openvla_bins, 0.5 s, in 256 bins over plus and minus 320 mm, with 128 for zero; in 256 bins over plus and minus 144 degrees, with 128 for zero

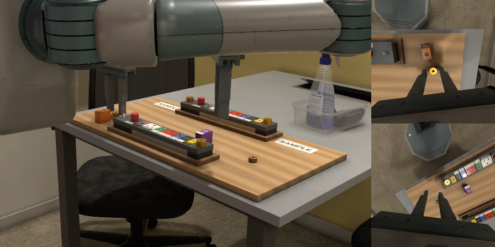R 83 -30 1191, -2 95 30, -11 -30 95, 34. L -218 -45 1616, -2 95 31, -79 -21 58, 42. Camera 497, 2 -95 -30

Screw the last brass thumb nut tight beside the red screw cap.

128 128 128 128 128 128 67 128 129 128 128 128 128 35
